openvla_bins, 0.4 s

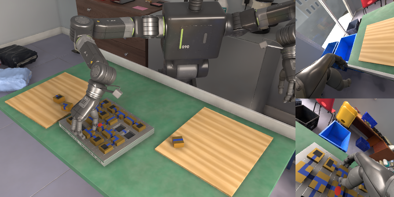R -221 121 992, 0 82 57, -72 40 -57, 37, tips 14 21 124, 24 72 125, 6 73 125, -10 43 56, -22 42 51. L 513 -13 1015, 0 83 56, -7 -56 82, 38, tips 15 -20 124, 24 -73 126, 6 -73 126, -10 -40 66, -22 -39 60. Base. Camera 704, 0 -82 -57

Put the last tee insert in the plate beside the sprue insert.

127 128 127 128 128 128 108 128 127 128 128 128 128 128 128 128 128 128 128 128 128 128 128 128 128 128 128 128 100 128 128 128 128 128 128 128 128 128 128 128 128 128 128 128 128 128 128
